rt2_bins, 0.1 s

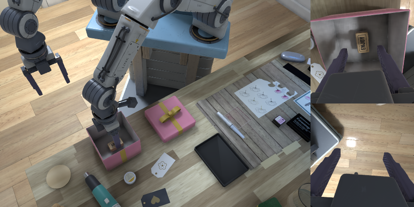R 645 -263 194, 0 0 -100, 71 -71 0, 80. L 726 -52 78, -1 0 -100, -72 -70 0, 55. Camera 1071 170 844, -55 -13 -83, -22 97 0

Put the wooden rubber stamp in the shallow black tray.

0 128 128 128 128 128 128 0 128 128 119 128 128 128 79
